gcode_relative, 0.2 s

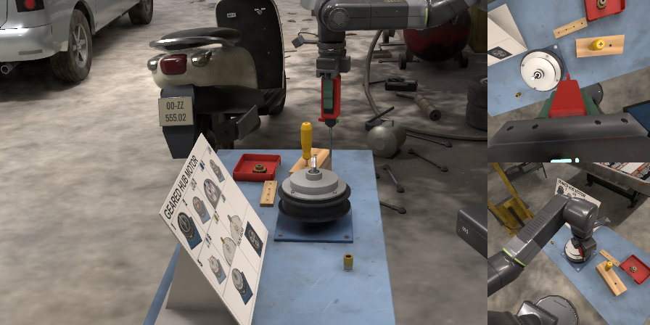R 520 -175 294, 0 0 -100, -61 -80 0, 42. Base. Camera 1152 1338 806, -24 -89 -38, -96 27 -4

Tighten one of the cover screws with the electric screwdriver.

G91 G1 X6.8 Y34.9 Z-1.9 A0.0 B0.0 C0.0 S31.6
